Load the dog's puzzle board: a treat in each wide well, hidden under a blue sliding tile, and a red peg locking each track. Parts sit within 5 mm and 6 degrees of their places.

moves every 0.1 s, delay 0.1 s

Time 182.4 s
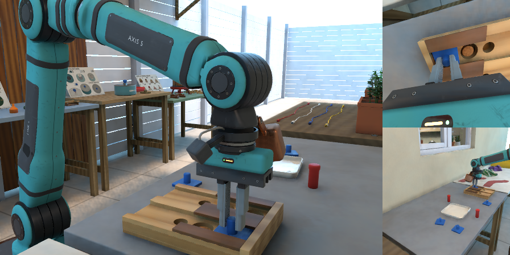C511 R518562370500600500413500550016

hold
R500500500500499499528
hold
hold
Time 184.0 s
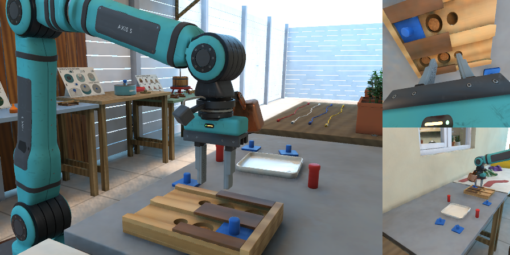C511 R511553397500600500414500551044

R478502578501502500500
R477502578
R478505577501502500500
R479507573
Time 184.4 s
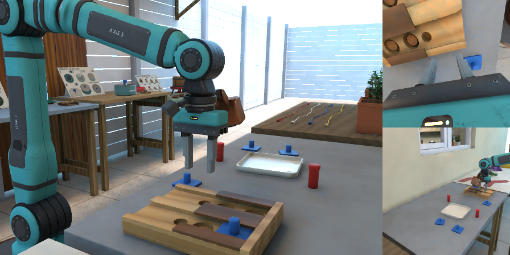C511 R505554421500600499415500553044

R483511559
R487512543
R492510525
hold
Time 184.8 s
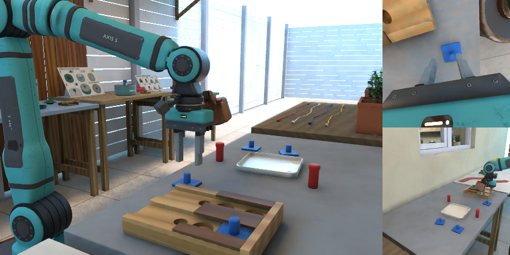C511 R499557441500600499416501554044

hold
hold
hold
R499510501500501500500
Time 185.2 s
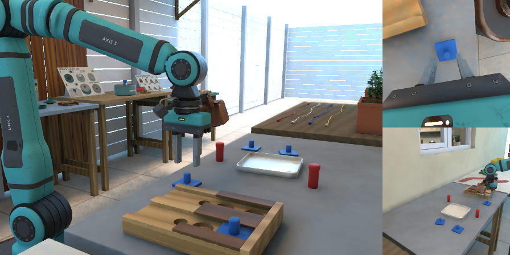C511 R499558444500600500416500554044

R499521502500502500500
R499527502
R499526501
R499517501
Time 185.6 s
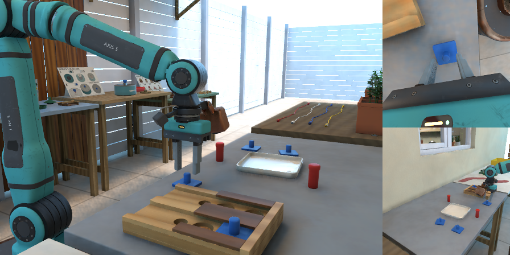C511 R499564444500600500416500555044

hold
hold
R499500500
hold
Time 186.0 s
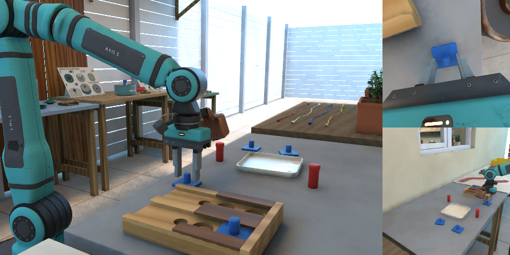C511 R499568444500600500417500555044

hold
R499499500500500500465
hold
hold
hold
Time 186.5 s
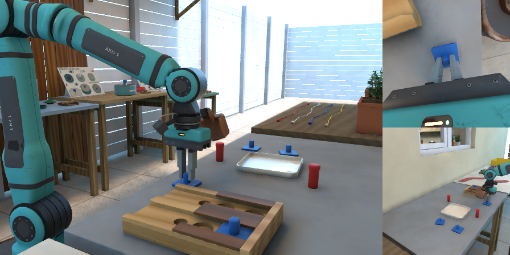C511 R499568444500600500417500555017

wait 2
R499494500
R499486500
R494474494
R486463484500499500500
R476462471500498500500
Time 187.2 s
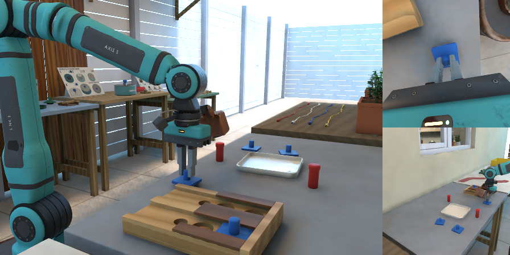C511 R498565444500600500417500555016

R467469458500497500500
R461482450500497500500
R458494447500497500500
R462503453
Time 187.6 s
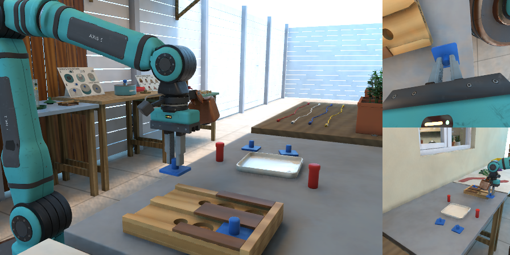C511 R490555433500600501415500553016

R471509464499498501500
R481510477
R490508488
hold
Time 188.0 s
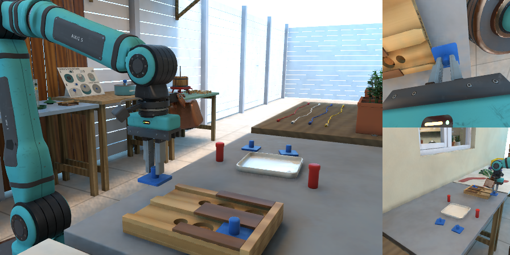C511 R480557421500600501414500551016

R498501499
hold
hold
R504504497
R510509493
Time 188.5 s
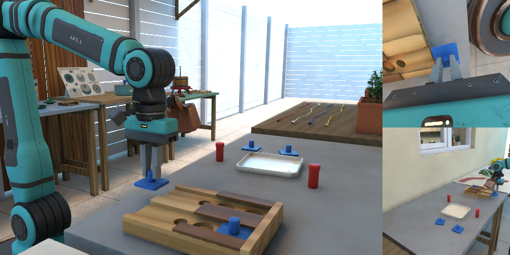C511 R479558419500600500414500551016

R519510488
R527507484
R536504479
R544502474
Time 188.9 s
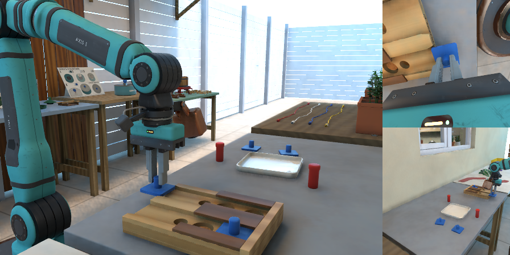C511 R484561416499600500414499551016

R551502470500499499500
R555501468
R557500467
R558500466
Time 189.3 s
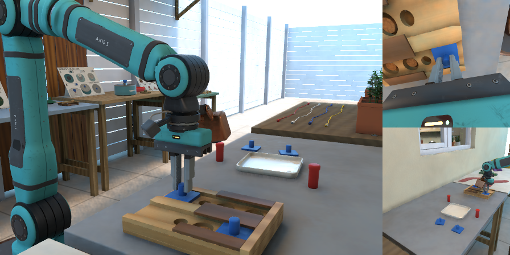C511 R499561408500600501414499550016

R558500466
R556500467
R550500471
R543499475
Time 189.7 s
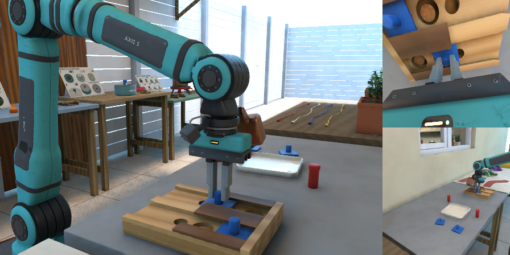C511 R517561397500600501413500550016

R532499482
R522499487
hold
hold
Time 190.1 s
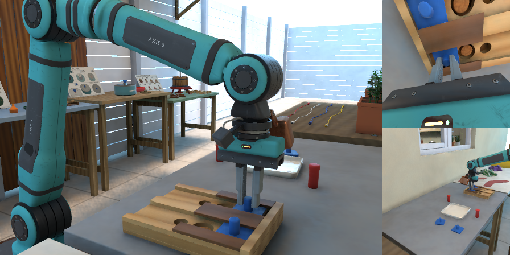C511 R529561391500600500413500550016

R501499499
hold
hold
R500500500499500500528
hold
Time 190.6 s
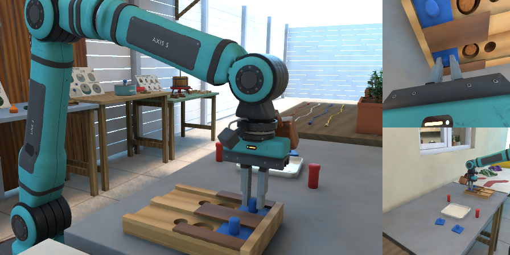C511 R530561390500600501413500550016

hold
hold
R499492501
R499483501500499500500
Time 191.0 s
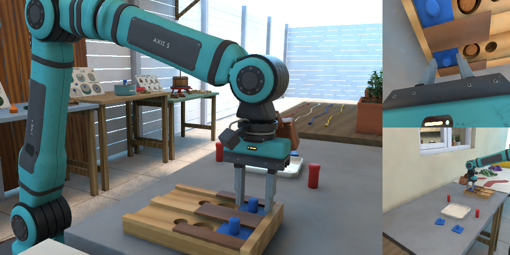C511 R530562390500600500413500550044

R504475512500498500500
R512472531500496500500
R520476551500495500500
R526483564500494500500
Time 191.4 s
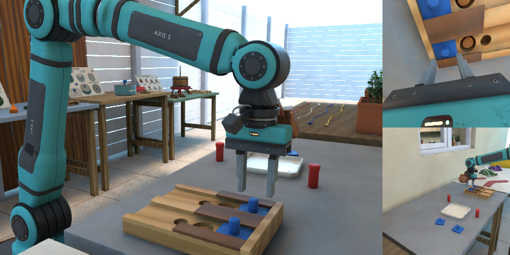C511 R532555394500600500412500548044

R529491570501493500500
R530497573501493500500
R530500574501493499500
R530501574501493499500
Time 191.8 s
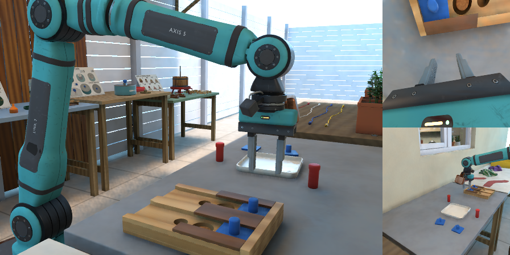C511 R541552415499600500409500542044

R530501574501493499500
R530501574501493500500
R530501575500493500500
R530501575500493500500
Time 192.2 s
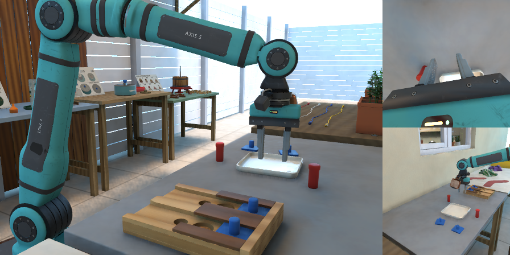C511 R551553438500600500406500535044

R531500575501494499500
R531500574501494499500
R531501574501493500500
R530501574501493500500
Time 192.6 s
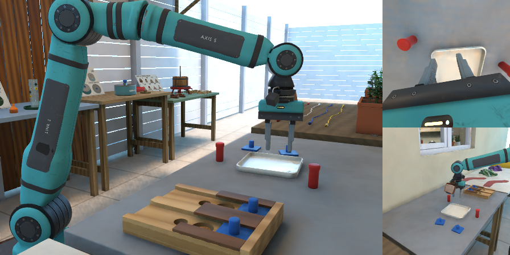C511 R561553461500600499404500528044

R530501574501493500500
R530501574501493499500
R530501574501493499500
R531501574501493500500
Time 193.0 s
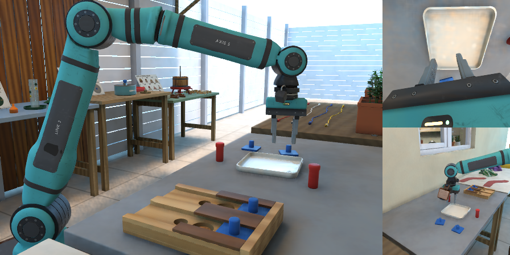C511 R571554484500600500402500521044

R530502574500494500500
R530505573500494500500
R526508564500494499500
R519511549
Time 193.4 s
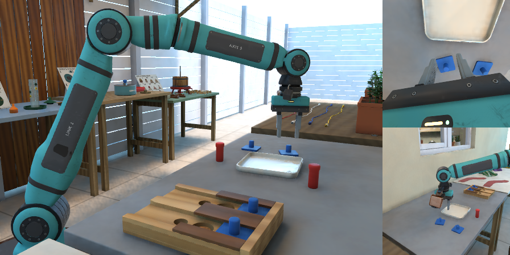C511 R580555507500600499401500514044

R512510531501497500500
R505506516
hold
R500500502
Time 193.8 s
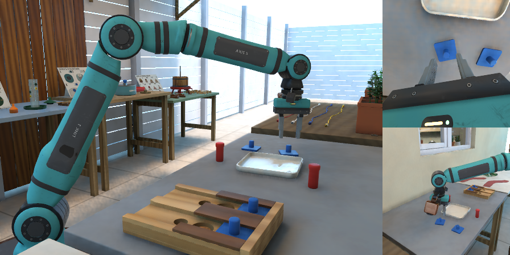C511 R585558517500600500401500511044

hold
hold
R499510499
R498520499500501499500
R498527499
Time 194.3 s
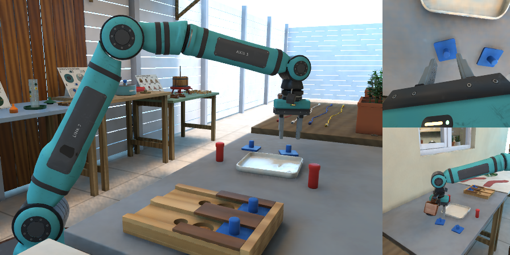C511 R585560517500600500401500511044

R498525500
R499517500
hold
hold
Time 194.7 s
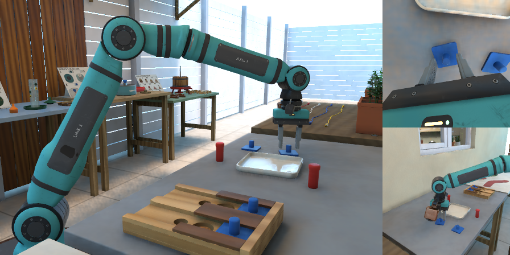C511 R585567517500600500401500512044

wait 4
R498498500
R498498499
hold
hold
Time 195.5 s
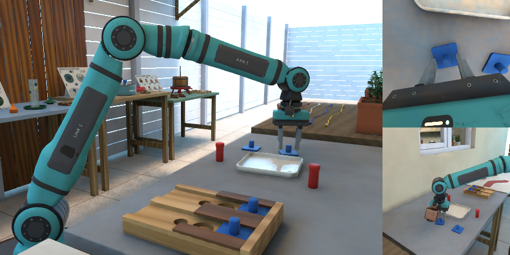C511 R584568517500600500401500512044

R499498500
hold
hold
R499498500500500500465
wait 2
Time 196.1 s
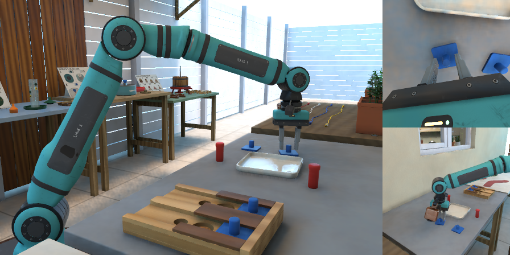C511 R585568517500600500401500512027

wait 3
R498493500
R497484499500501500500
R490472493500502500500
R479462481500503500500
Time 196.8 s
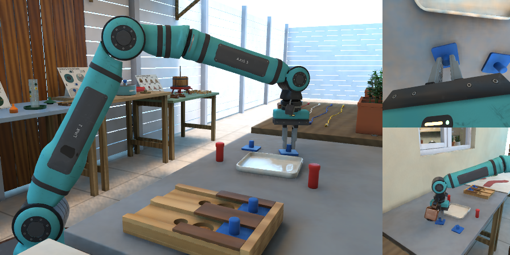C511 R584567517500600500401500512016

R465462469500505500500
R454470459500506500500
R447481453500506500500
R444490449500506500500
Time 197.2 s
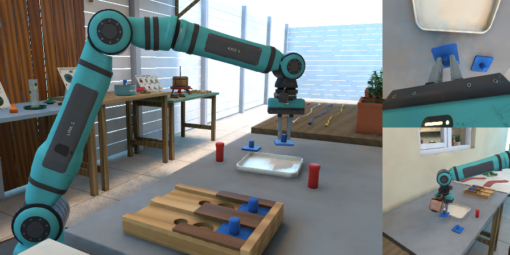C511 R576556509500600500401500516016

R443495448500506500500
R442497447500506500500
R442497448499506501500
R442498448499506501500
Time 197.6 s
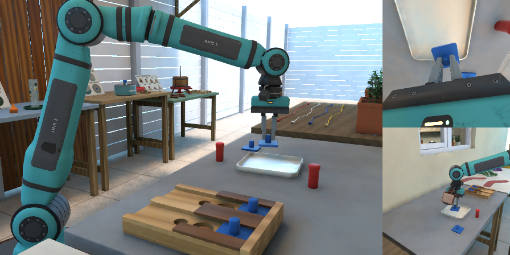C511 R559554493501600501403500522016

R442498448499506501500
R442499447500506500500
R442498447500506500500
R442498447500506500500
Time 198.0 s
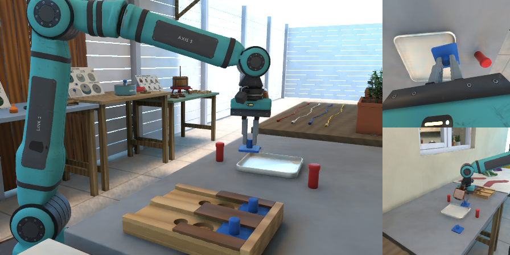C511 R542554477500600500404500529016

R442498447499506500500
R441499447499506500500
R441499447499506500500
R441499448499506501500
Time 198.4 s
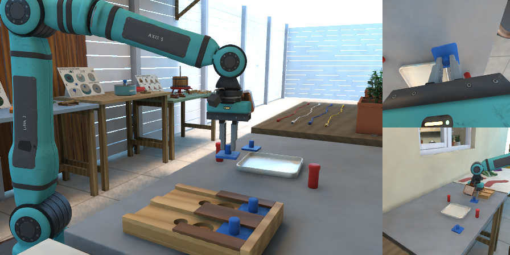C511 R524554461501600501406500535016

R442499448499506501500
R442498447499507501500
R442498447499507500500
R442499447499506500500
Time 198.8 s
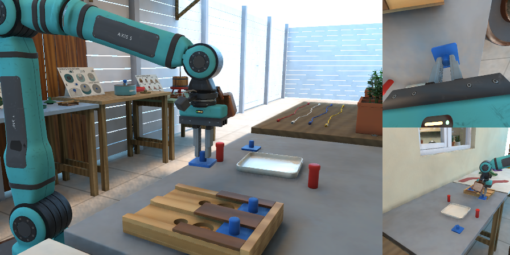C511 R507554444500600501409500541016

R443500448499506500500
R444503449499506501500
R451506455499505501500
R462510466499504501500
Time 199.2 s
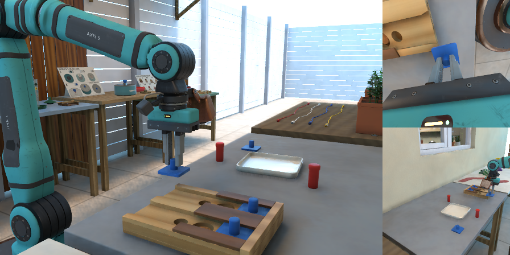C511 R489554428501600501412501547016

R475510478
hold
hold
hold
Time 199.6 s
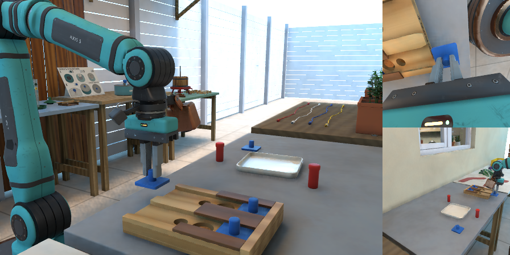C511 R479558419500600500413500550016

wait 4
R500499500
hold
hold
R505505498
R510509496
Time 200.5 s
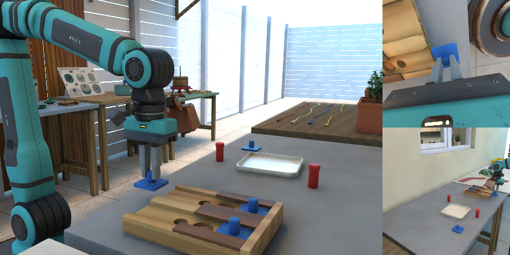C511 R479558419500600500413500550016

R519510491
R525507487
R533504481
R541502477
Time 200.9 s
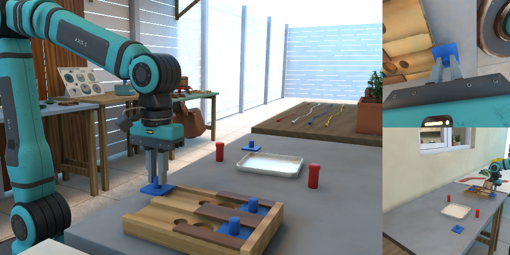C511 R484561417500600500413500550016

R547502473
R552501470
R553501469
R552501469
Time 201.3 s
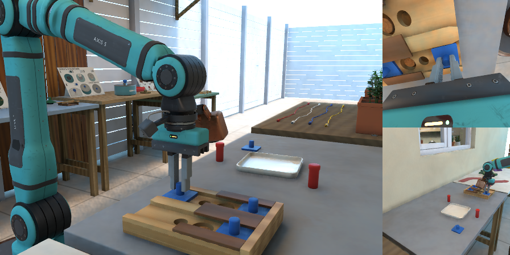C511 R497561409500600500413500550016

R546501473
R539501477
R529501483
R520501488
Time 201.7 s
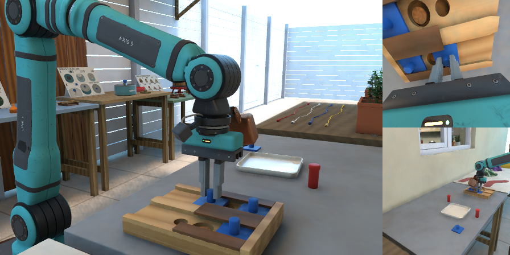C511 R513561400500600500413500550016

hold
hold
hold
R500501500
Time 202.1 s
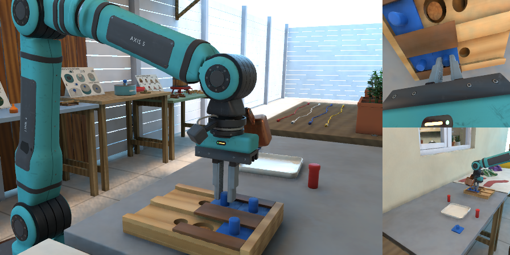C511 R518561397500600500413500550016

hold
hold
R500501500500500499528
hold
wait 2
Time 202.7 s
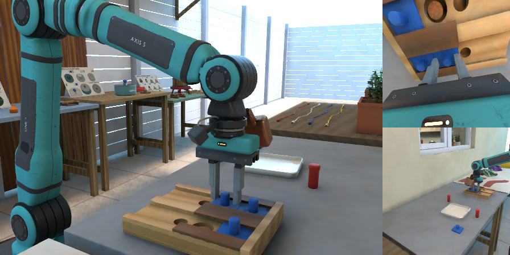C511 R518562397500600500413500550044

R498493501
R499484501
R502476511
R507472529
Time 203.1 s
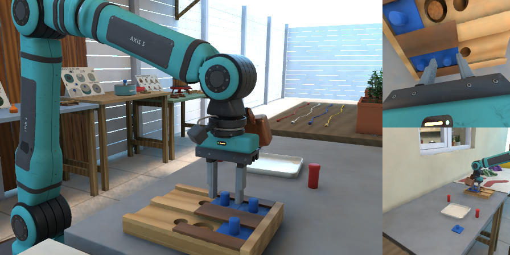C511 R518561397500600500413500550044

R512475548500499500500
R516482562
R518491568
R519496571
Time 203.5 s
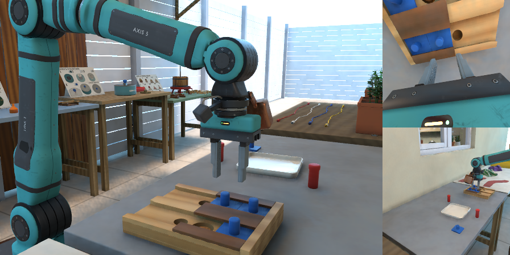C511 R521553408500600500413500550044

R519498573
R519499574
R519500574501499500500
R519501574
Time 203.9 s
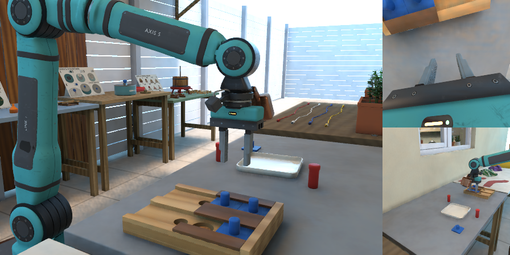C511 R527552430500600499413500549044

R519501574
R519501574
R519501573
R519501573
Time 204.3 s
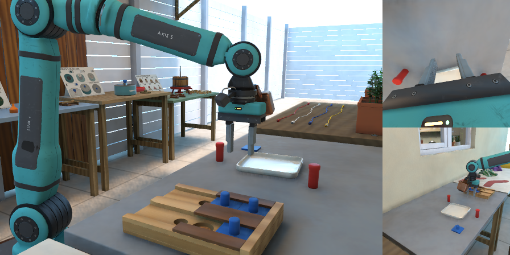C511 R534553453500600500413500549044

R520500573
R520500574501499499500
R519500574
R519501574
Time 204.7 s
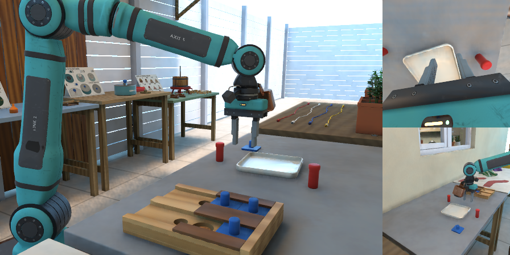C511 R540553475500600500413500549044

R519500574
R519500574500499500500
R519501574
R520501574
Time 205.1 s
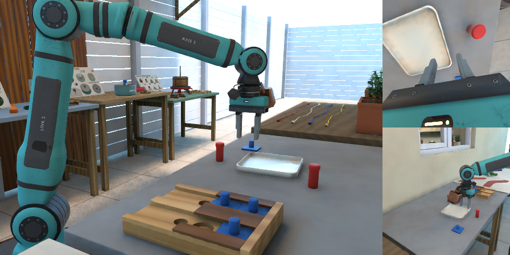C511 R546554498500600500412500548044

R519502572
R519505571
R516508562
R512511547
